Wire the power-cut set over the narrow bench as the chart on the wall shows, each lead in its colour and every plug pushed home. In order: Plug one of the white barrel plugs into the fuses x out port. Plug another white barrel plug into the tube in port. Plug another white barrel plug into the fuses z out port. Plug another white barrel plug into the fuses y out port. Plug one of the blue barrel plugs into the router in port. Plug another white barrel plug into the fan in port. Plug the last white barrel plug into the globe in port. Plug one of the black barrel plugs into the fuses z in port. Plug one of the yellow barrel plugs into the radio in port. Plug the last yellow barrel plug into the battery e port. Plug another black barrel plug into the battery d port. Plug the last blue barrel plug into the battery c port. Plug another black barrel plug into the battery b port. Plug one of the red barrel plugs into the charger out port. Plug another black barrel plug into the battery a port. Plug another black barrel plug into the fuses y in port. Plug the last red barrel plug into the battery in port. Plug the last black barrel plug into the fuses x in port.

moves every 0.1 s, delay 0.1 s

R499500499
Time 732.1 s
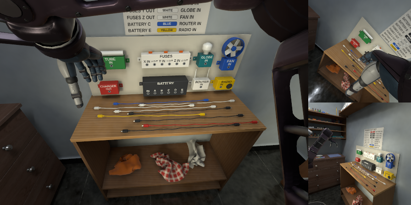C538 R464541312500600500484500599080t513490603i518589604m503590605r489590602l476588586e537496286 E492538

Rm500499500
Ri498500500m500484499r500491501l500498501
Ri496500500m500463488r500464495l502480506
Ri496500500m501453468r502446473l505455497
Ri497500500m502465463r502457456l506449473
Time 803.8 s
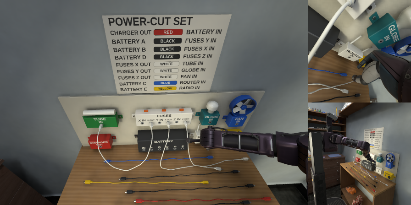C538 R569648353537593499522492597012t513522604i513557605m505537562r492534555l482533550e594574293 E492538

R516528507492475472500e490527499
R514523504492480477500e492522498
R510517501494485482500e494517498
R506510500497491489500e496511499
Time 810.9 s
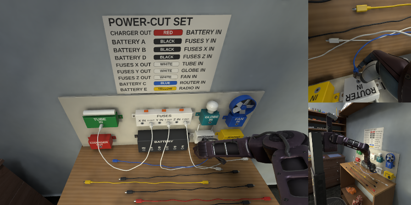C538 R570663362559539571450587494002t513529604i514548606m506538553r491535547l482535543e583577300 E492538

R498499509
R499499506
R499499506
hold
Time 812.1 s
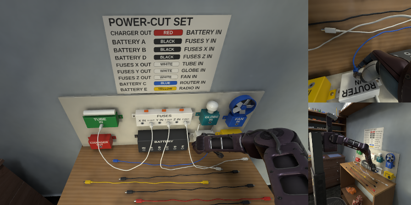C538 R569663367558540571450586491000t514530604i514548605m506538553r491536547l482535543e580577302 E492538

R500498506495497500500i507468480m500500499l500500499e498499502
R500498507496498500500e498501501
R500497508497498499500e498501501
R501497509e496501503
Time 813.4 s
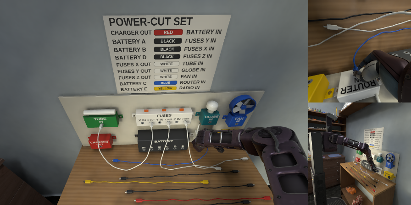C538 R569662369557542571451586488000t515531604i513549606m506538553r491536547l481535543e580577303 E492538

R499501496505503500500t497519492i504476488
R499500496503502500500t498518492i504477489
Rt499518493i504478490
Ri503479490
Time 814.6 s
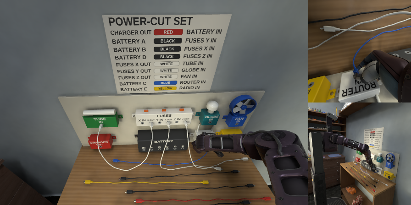C538 R569663366559539571450586494008t512525604i514552605m506538553r491536547l481535543e581578301 E492538

R491484469504507504500t500497500m500499504r500499503l501499503
R496480456507514508500i499501500m500500505r500498505l501498503
R503477450510520511500m500500505r500499504l500499503
R509477450512523513500m500500505r500499504l500500503e534494469
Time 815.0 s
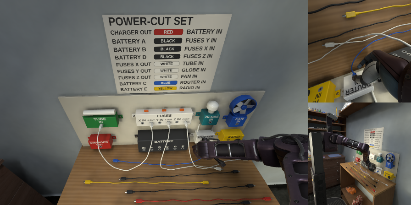C538 R568654349567541562440579513012t512522604i513557605m506536560r492534554l482533548e593576293 E492538

R516480459513524514500r500500502e530493469
R525483469513524514500r500500501l501500501
R534486482513525514500l501500501
R539491495513524513500
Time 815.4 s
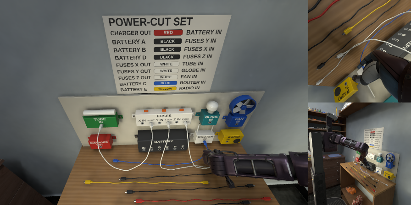C538 R578649338576545547435563543012t512522604i513557605m506536562r492534555l482533549e604573281 E492538

R541494505512524513500l500500501
R540496512512524514500
R540498516513524514500
R539498518513524514500
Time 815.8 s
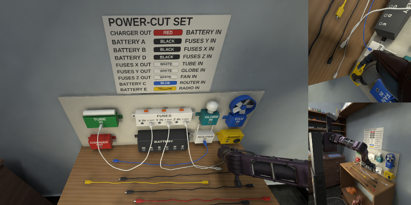C538 R594648342579554529445541572012t512522604i513557605m506537562r492534555l482533550e609572275 E492538

R540499519513524514500
R542501519513524514500
R542508519512523513500
R543516520512523513500e491511511
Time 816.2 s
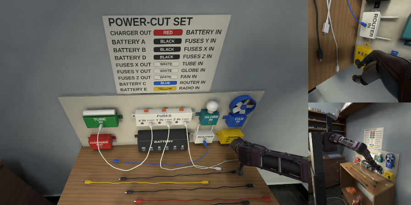C538 R613650351573568512470516594012t512522604i513557605m506537562r492534555l482533550e608573275 E492538

R536527517512521512500e486519516
R526536512511518511500
R512538505507513508500
R504534501504508504500
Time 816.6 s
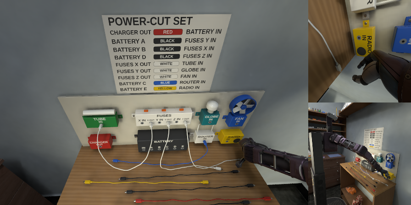C538 R622662355565576505490502600012t512522604i513557605m506537562r492534555l482533550e602582280 E492538

R499524499502503501500
R498512499
hold
hold
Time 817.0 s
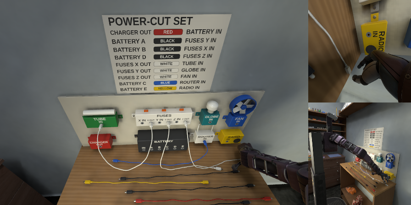C538 R622669355564577504493500600012t512522604i513557605m506537562r492534555l482533550e598587282 E492538

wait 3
R498508499
R498516499500499500500
R497517499
R498511500t500505500i500496500
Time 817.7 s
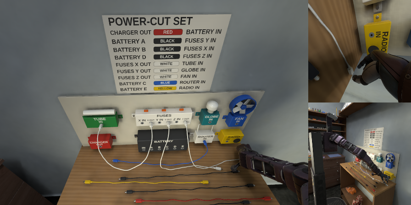C538 R622673355564577505492501600012t512522604i513557605m506537562r492534555l482533550e595590283 E492538

R498507499
R499504499i500496500
Rt500504500i500496500
Rt500504500i500496500
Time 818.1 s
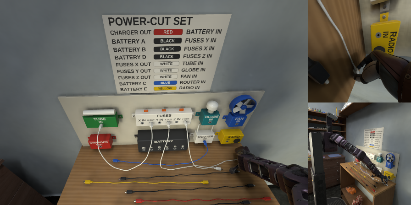C538 R622676355564577505492500600005t512526604i513553605m506537562r492534555l482533550e594592283 E492538

Rt500504500i500496500
Rt500501500i500498500
Rt501504499i501496499
Rt501509497i501491497m500500498r500500498l500500498
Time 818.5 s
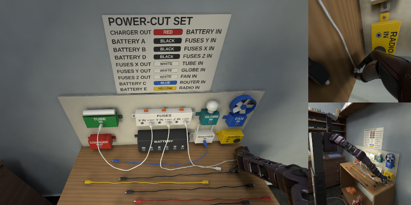C538 R622676355564577505492500600003t512528605i513551606m506537562r492534555l482533550e594592283 E492538

Rt501512496i502488496m500500497l501500498
R499492499500499499500t501511496i502489496r500500497
R498480499498497497500t501512496i502488496m500500497l501500498
R499469499495492493500r500500498
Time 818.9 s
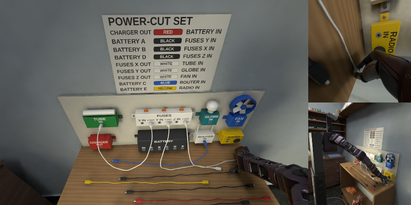C538 R622672355565576505491501600001t512530604i513550605m506537559r492534553l483533548e596590282 E492538

R498467498490487489500m500500497r500500498l500500498
R498469498488484487500r500500498l500500498e514472498
R497471498487482486500
R497474498487482485500m500500498r500500498l500500498
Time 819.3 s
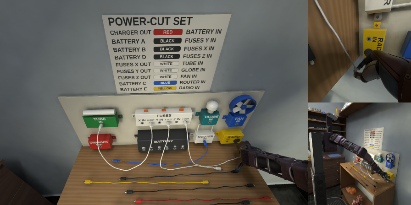C538 R621661354574566509475516595001t512530604i513549605m506537556r492533551l482533546e602579281 E492538

R496477497486482485500
R495478496486482485500
R495479495487483485500m500501498r500501499l500501499
R495479495487483485500
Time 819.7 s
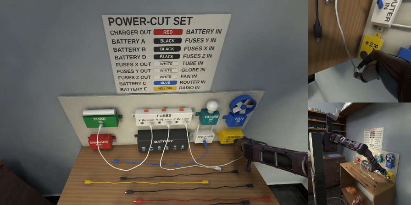C538 R620651353584550520456542580001t512530604i513549605m506537554r492534549l482533544e606572279 E492538

R494480495487482485500
R493480494487482485500
R492482493487482485500t502511496r500501499l500501499
R491482492487483485500
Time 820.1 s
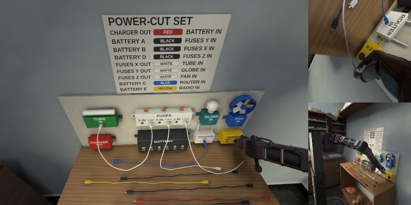C538 R618643352587538532451562561001t512530604i513549605m506538553r492534548l482534543e608567277 E492538

R489483491487483485500
R488483490487482485500
R486484489487482485500r499501499
R485484490487482485500
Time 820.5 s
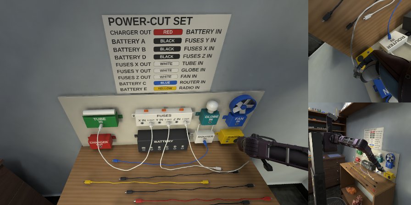C538 R614636349584527548453580537001t513530604i513549605m506538553r492535547l482535543e610564273 E492538

R482484492487483485500e502491498
R482485501487483485500
R483490514487483486500
R488496524489486488500
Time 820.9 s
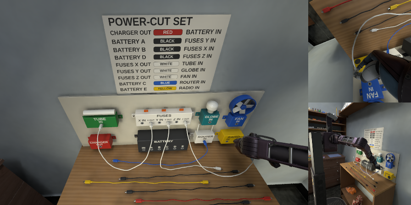C538 R607630349573519565468594508001t513530604i513549605m506538553r491536547l482535542e610561276 E492538

R493501527493491492500
R497502521
R498501510
hold
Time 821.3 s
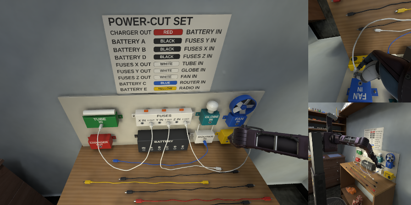C538 R605631357569518570474597500001t513530604i513549605m506538553r491536547l482535542e605561282 E492538

hold
hold
hold
hold
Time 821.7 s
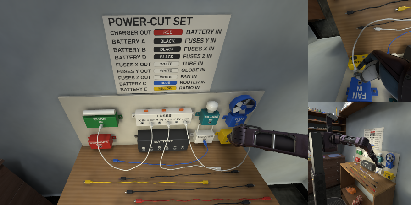C538 R605631357569518570474597500001t513530604i513549605m506538553r491536547l482535542e605561282 E492538

hold
R499499509498499500500
R499499518497499500500
R499499522497499500500
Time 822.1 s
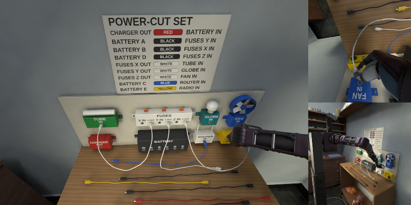C538 R604631360569520570474597499001t513530604i513549605m506538553r491536547l482535542e603561285 E492538

R498500519
R498499513499499499500
R499499508
R499499507500500500500
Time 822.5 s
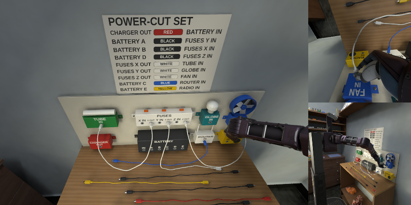C538 R604631367568521570475597496001t513530604i513549605m506538553r491536547l482535542e600562289 E492538

R499499506
R498499504
hold
R499499502t499510497i502488495
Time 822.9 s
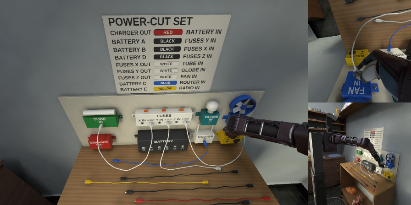C538 R604631369568521570474597496001t514530604i513549605m506538553r491536547l482535542e599562291 E492538

hold
hold
hold
hold
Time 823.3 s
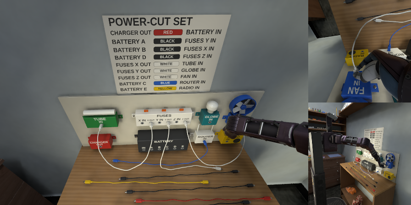C538 R604631369568521570474597496001t513529604i513549605m506538553r491536547l482535542e599562291 E492538

hold
hold
R499498502499499500500t500520492i503481492r500500501l500500501
R499497504497499500500t502530485i506471484m500500501
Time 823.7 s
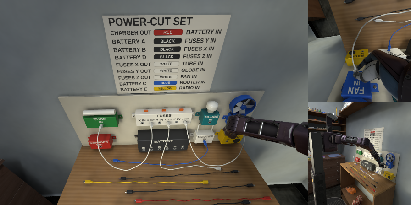C538 R604631369568522570474597495001t514530604i515549605m506538553r491536547l482535543e599562291 E492538

R499497505496499500500t503532482i506469481
R499498506495498499500t503532483i504469481m499500500
R499498508495498499500m500500499r500500499
R499498509l501500499
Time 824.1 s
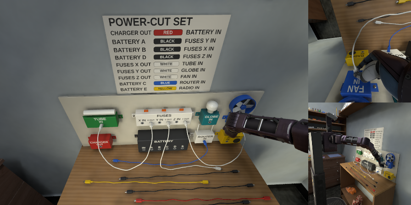C538 R604630371567526569475596488000t514531604i514548605m505538553r491536547l481535543e597561293 E492538

R499498510
R500498511
R499497510500499500500e494496507
R499497510e495496505
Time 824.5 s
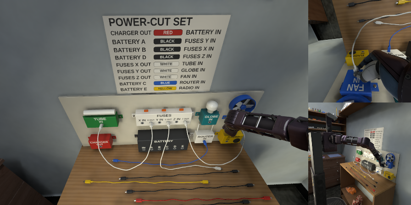C538 R604630372567527569475596487000t514532604i514550605m506538553r491536547l482535542e596561295 E492538

hold
hold
R500500504503501500500t502528485i506470483r500501500
R500502500506501500500t501524488i505473486
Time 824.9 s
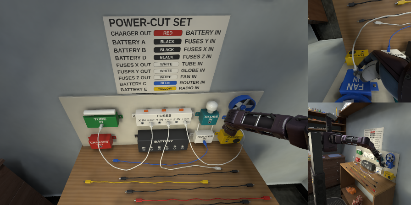C538 R604630372568526569475596489000t515532603i514550605m506538553r491536547l482535542e596560294 E492538

R499503498507501500500t501522490i504475488
R499502496506501500500t501520491i504477489
R499501496504501500500t501520492i504479491
Rt501519492i503480491
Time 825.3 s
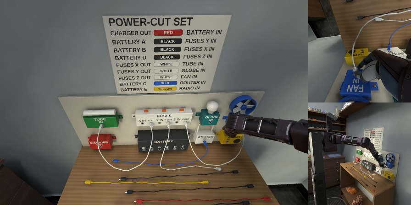C538 R604631370568521570475597496000t513530604i513549605m506538553r491536547l482535542e598561291 E492538

Rt502519492i504481492
Rt502519492i503482492
Rt502518493i503483493
Rt502514495i501486495
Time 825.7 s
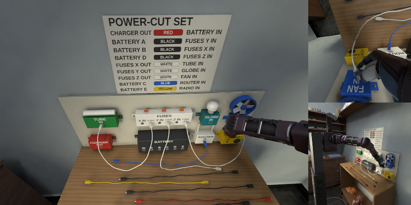C538 R604631370568521570475597496000t513531604i516549606m506538553r491536547l482535542e598561291 E492538

Rt501505499i496494498
R499500499t501499500i499500500
Rt502497500i499502500
R497500498t502495500i499505500
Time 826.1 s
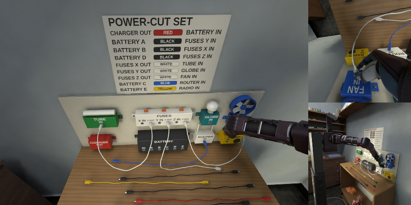C538 R604631370568521570475597496004t513528604i513551606m506538553r491536547l482535542e598562291 E492538

R492497490t501493500i499507499m500500503r500500502l500500502
R485495478501501501500i499505499m500499506r500498505l500499502
R482492461505506504500t499497500m500499504r500497504l501498505
R482492448509512508500m499500504r500498504l500499503
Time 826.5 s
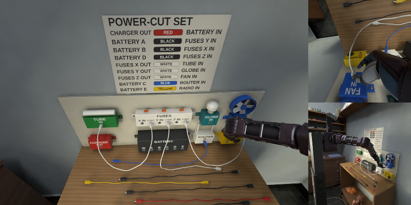C538 R600630361570521568472596499012t513522604i512557605m506537557r492534551l482534545e602561287 E492538

R486492441513517511500i500499500m499501503r500501503
R488493439515520512500r500501503l500500501
R491494443513519511500m500500502r500500502l500500501
R493495449511516510500l500500501
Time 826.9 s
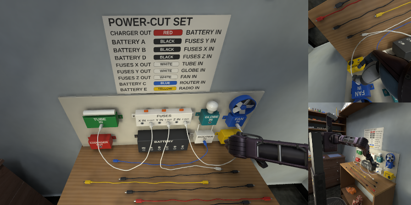C538 R596627338581522554460589523013t513522604i513557605m505537560r492535554l482533548e611562274 E492538

R495496459508511507500m500500501r500499501l500500501
R496497468506508504500m500500501l500500501
R497498482
R498499493m500500501l501500501
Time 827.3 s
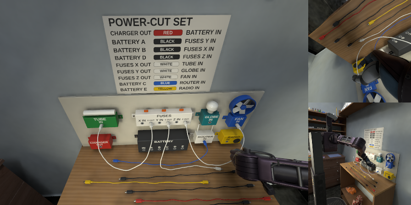C538 R595626325585524546457583536012t513522604i513557605m505537561r492534555l481533549e614562266 E492538

hold
Rm500500501
Rl500500501
B500502496
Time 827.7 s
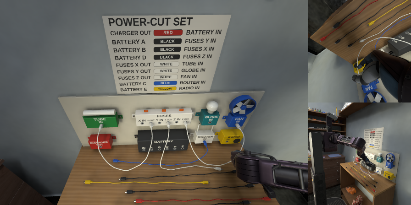C538 R595626324585524546457583536012t513522604i513557605m505537562r492534555l482533550e614562266 E492538

B500509484
B499519466
R497499498500500500500 B499528449
B499534439
